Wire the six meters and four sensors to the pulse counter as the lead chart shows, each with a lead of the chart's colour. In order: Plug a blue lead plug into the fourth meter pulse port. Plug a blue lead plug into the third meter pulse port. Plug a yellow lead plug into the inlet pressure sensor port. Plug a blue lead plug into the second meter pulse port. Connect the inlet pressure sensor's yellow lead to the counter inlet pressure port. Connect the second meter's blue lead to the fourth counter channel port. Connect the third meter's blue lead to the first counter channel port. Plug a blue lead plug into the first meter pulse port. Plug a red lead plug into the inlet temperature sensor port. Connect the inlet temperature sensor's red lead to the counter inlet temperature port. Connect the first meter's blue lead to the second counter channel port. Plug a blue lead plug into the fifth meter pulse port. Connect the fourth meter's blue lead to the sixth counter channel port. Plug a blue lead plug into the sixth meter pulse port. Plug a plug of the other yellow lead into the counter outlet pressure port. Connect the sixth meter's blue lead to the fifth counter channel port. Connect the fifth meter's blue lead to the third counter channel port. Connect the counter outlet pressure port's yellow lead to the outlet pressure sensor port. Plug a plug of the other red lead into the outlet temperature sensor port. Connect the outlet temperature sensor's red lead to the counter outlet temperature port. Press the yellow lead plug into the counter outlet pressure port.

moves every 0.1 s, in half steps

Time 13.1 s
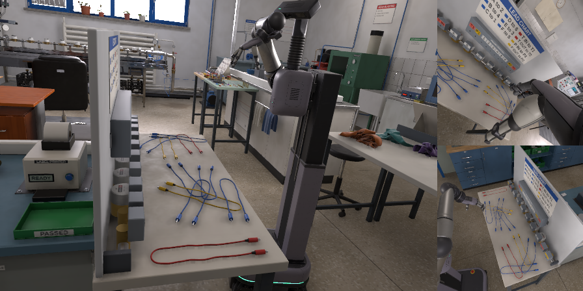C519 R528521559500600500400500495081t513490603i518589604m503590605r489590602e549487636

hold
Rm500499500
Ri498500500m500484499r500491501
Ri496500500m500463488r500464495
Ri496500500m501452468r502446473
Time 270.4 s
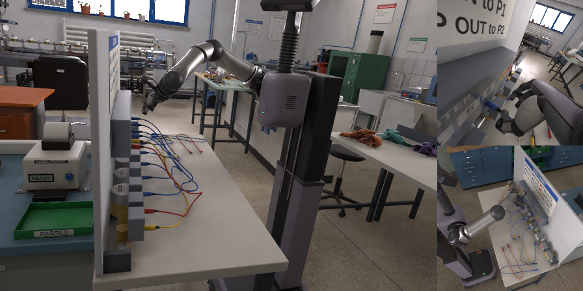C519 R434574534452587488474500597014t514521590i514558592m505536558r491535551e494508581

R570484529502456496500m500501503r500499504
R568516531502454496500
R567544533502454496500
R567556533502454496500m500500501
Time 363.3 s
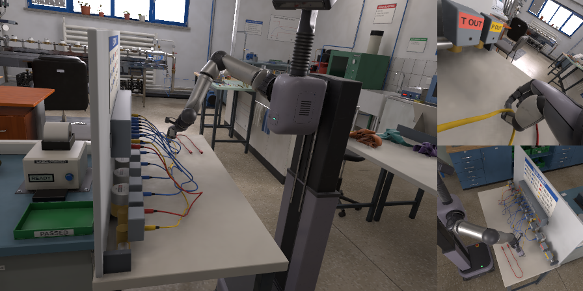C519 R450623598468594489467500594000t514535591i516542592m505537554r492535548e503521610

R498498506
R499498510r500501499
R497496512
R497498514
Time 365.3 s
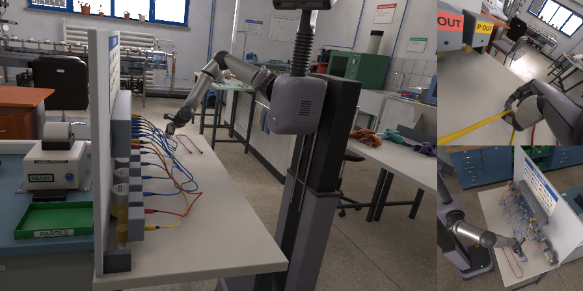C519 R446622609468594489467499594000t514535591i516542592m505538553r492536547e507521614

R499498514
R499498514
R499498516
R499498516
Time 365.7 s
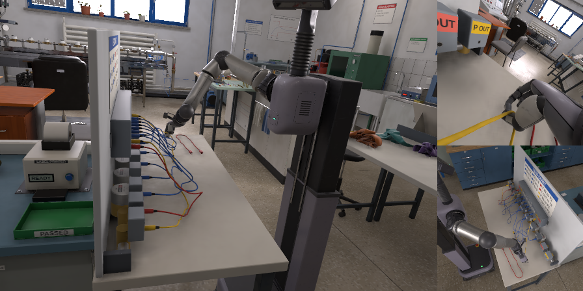C519 R445621611468594489467499594000t514535591i516542592m505538553r492536547e507521615

R499498516
R497498516
R497500518
R499500518
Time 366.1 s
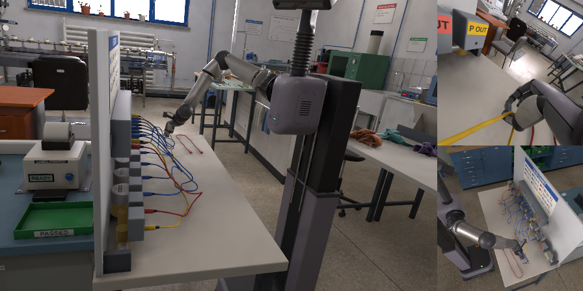C519 R444621614468594489467499594000t514535591i516542592m505538553r492536547e508521616

R499500518
R504500500
hold
hold
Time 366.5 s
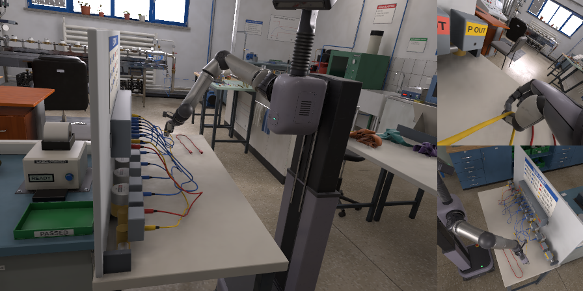C519 R444621614468594490467499594000t514535591i516542592m505538553r492536547e508521616

hold
hold
hold
hold
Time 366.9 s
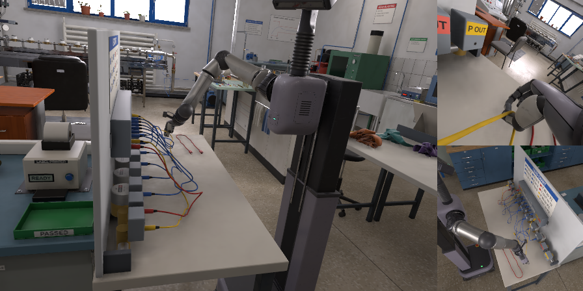C519 R444621614468594489467499594000t514535591i516542592m505538553r492536547e508521616

R508508495
R509514487t503517488i503485488m500499501r500500502
R511522479t501503496i501499496m500499503r500499504
R508524475t501499498i500502499m500499505r500497506
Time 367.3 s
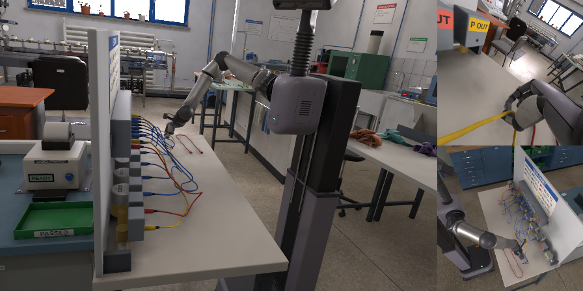C519 R445623612468594489467499594000t514535591i516542592m505537554r492536548e507522615

R508522475t500489500i498512500m500499507r500498506
R507516479t500493501i499506501m500499506r500499505
R505510486t499485500i498512500m500500505
R503504492t499479500i498515500m500500502r500500502
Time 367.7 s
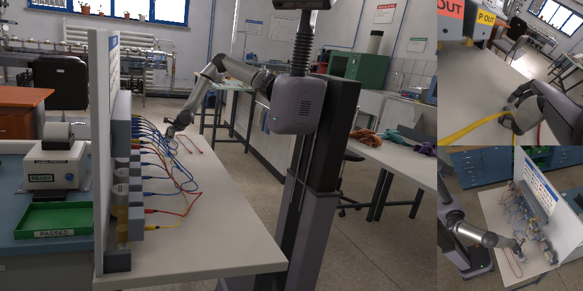C519 R446627609468594489467499594005t515526591i515551591m505536561r492534555e504524613

Rt498473500i497523505
R502498496t498471503i499518507
R502496496t499479503
R502494498t499496505i500512505
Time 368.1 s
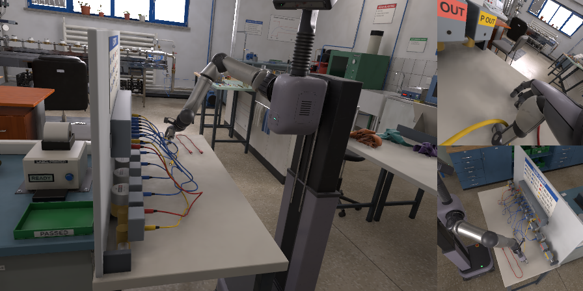C519 R447626608468594489467499594041t513499593i513568596m505536562r492534555e504524613

R502482500t500505504i499512504
R506464500t499508504i499511503
R512442499t500505502i499503501
R516426499i500497499
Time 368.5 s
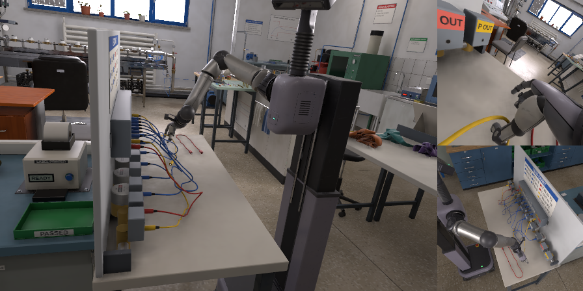C519 R447622608468594489467499594046t513501598i513581601m505536562r492534556e507520614

R514426503t500501500i500495499
R512436505
R508456505
R504472504
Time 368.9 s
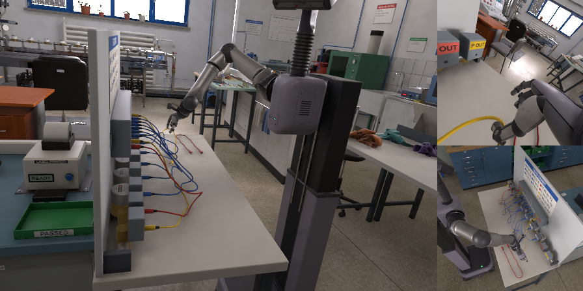C519 R449610609468594489466500594042t513502599i513577600m505536562r492534556e513512617

hold
hold
R502498498
hold
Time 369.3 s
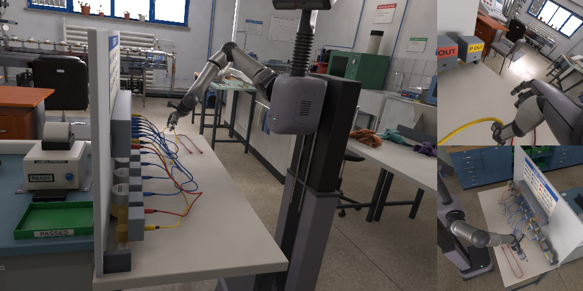C519 R449608609468594489467500594042t513502599i513577600m505536562r492534556e514511617

hold
R502500498492500495500t500499501i500501502
R502502496481500487500t500497503i500503504e513504517
R502504494473500482500t499490505i500511504
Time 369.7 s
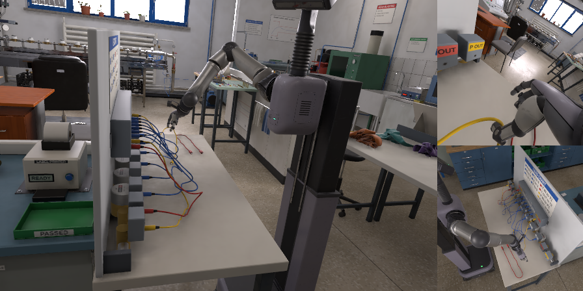C519 R450608609470594487467503594043t513502599i513577601m505536562r492534556e515511618

R501506490466500478500t501490504i500511502
R501506490462498477500t502492502
R501506488460496477500t500496500
R501506488460496477500
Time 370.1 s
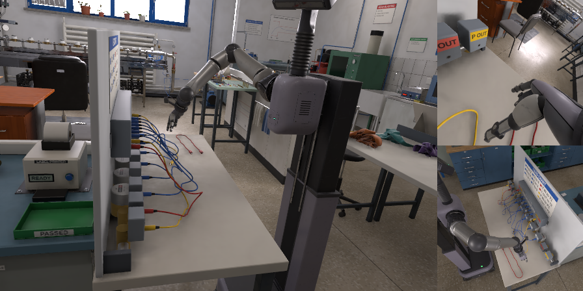C519 R450609607483593467468527591060t514491604i512589604m505536562r492534556e518513622

R501506488462496479500
R501506490467496480500
R501506492471496484500
R504502494481496489500
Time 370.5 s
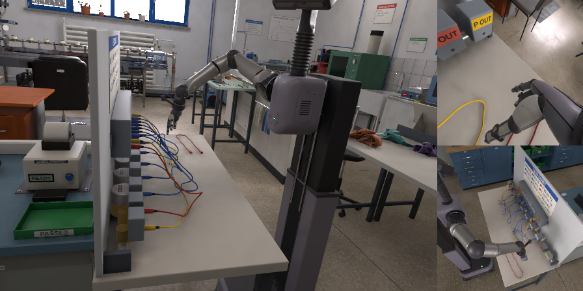C519 R451610605496583445472552580061t513490603i512589604m505536562r492534556e520520628

hold
R502498498
hold
hold
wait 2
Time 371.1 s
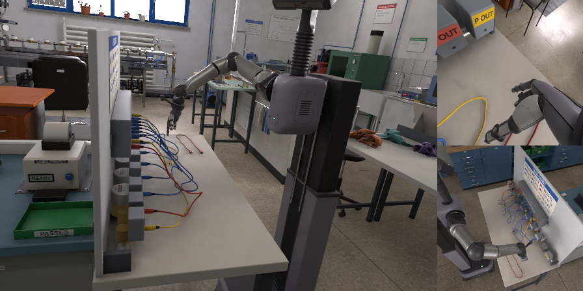C519 R451610604499581441472556578061t513490603i512589604m505536562r492534556e520522629

hold
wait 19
B500498500
B499493500
B499484500
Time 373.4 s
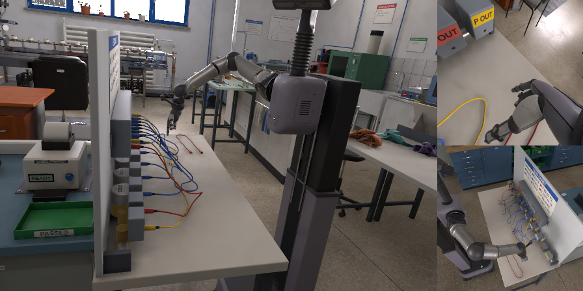C519 R451610605499581442472556578061t513490603i512589604m505536562r492534556e520522630

B498474500
B498465500
B497457500
B497450500
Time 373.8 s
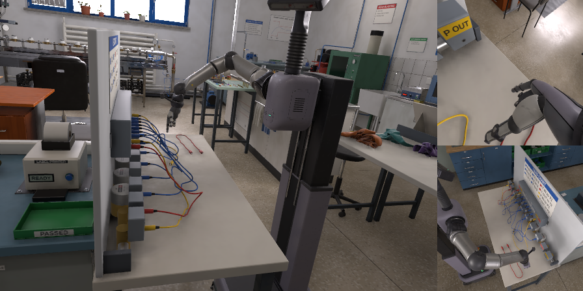C519 R448610620499581442472556578061t513490603i512589603m505536562r492534556e517522644

B496445500
B496440500
B495436500
B495433500
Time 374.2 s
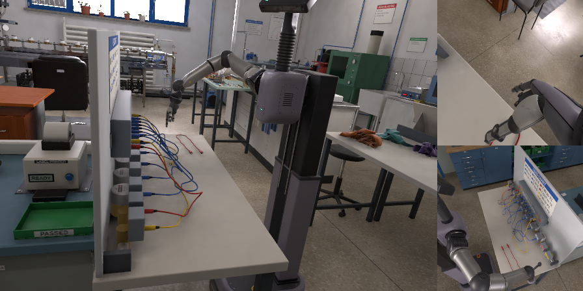C519 R443610645499581441472556578061t513490603i512589604m505536562r492534556e512522670

B495432500
B496432500
B496433500
B495436500
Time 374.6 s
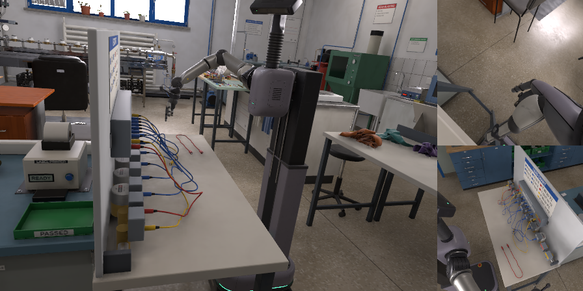C519 R437611675499581441472556578061t513490603i512589604m505536562r492534556e506522700

B495440500
B496444500
B497450500
B497458500
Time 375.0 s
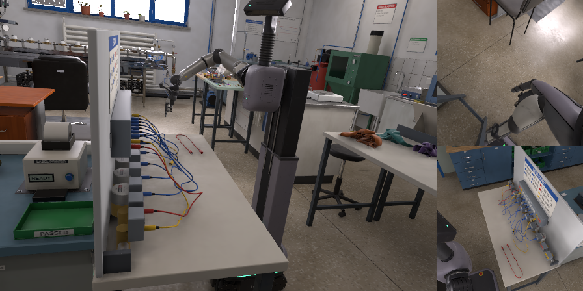C519 R432610700499581441472556578061t513490603i512589603m505536562r492534556e501522724

B497466500
B498473500
B499482500
B500492500
